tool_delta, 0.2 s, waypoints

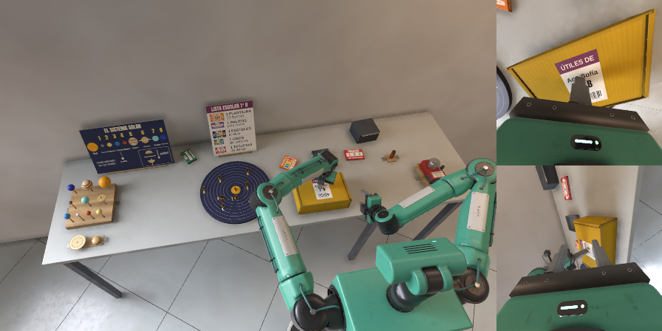R 447 1211 679, -12 56 82, 7 83 -56, 50. L 299 1317 811, 0 100 1, 93 0 -38, 0. Base. Camera 1414, -3 81 58, 100 4 0

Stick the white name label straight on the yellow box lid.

R499500500500500500500 L498501510500499500501 B500500500
